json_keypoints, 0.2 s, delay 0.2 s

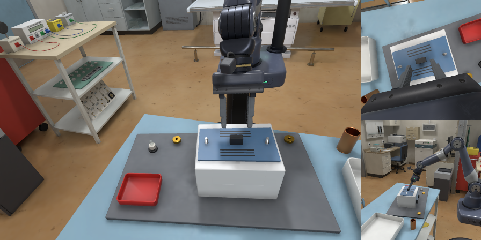R 610 -8 989, 43 5 -90, 12 -99 0, 50. Base. Camera 1026 -7 1345, -73 -25 -63, -23 97 -12
{"arm": {"points": [558.2, -14.4, 1097.6, 605.5, 26.7, 989.5, 613.6, -42.5, 989.2]}, "base": [0.0, 0.0, 0.000]}

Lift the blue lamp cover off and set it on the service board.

{"arm": {"points": [568.0, -13.2, 1075.3, 615.3, 27.9, 967.2, 623.4, -41.3, 966.9]}, "base": [0.0, 0.1, 0.000]}
